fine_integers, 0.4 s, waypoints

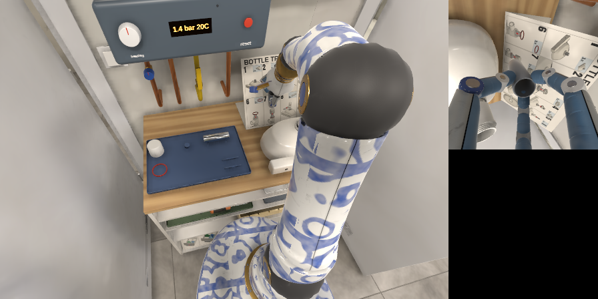R 586 -114 248, 52 -8 -85, 81 -27 52, 26, tips 0 -20 146, 18 10 146, -19 12 146. Base. Camera 14 140 713, 60 -9 -80, -14 -99 0
58633,-11393,24849,21672,16062,5397,2572,0,-1982,14621,1791,996,14600,-1893,1172,14580,0,0,0

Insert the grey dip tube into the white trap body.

56554,-23567,34798,25364,10652,4557,1173,0,-475,13891,-108,-7,13599,-30,40,13584,1,-5,-3
